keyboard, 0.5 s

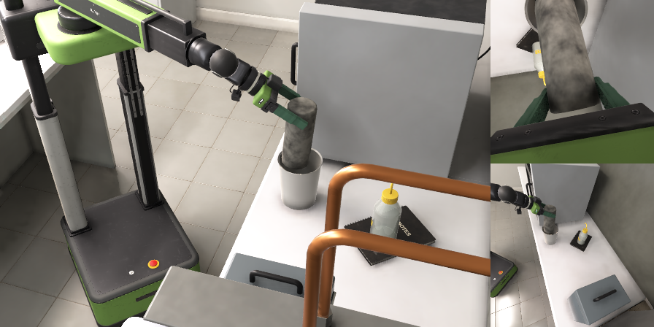R 131 1001 1354, 81 57 -12, 14 0 99, 78. Camera 2310, -2 65 76, 100 3 0

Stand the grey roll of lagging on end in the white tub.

> d1 f22 x28
